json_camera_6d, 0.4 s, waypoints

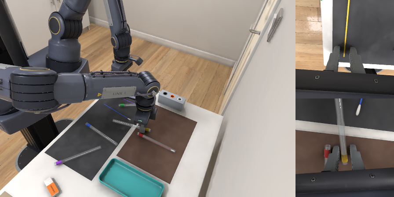R -17 114 794, -6 71 70, 27 -66 70, 21. L -124 -87 990, -6 71 70, -48 60 -65, 19. Camera 651, 6 -71 -70
{"right": {"position": [-0.017, 0.114, 0.794], "rotation": [-0.961, -0.234, 0.148, 0.269, -0.664, 0.698], "gripper": 0.021}, "left": {"position": [-0.124, -0.087, 0.990], "rotation": [0.878, 0.373, -0.301, -0.475, 0.596, -0.647], "gripper": 0.019}}

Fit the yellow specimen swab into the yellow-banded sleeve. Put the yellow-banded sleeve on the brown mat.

{"right": {"position": [-0.018, 0.114, 0.794], "rotation": [-0.961, -0.234, 0.148, 0.269, -0.664, 0.698], "gripper": 0.000}, "left": {"position": [-0.124, -0.087, 0.991], "rotation": [0.878, 0.373, -0.301, -0.475, 0.596, -0.647], "gripper": 0.002}}
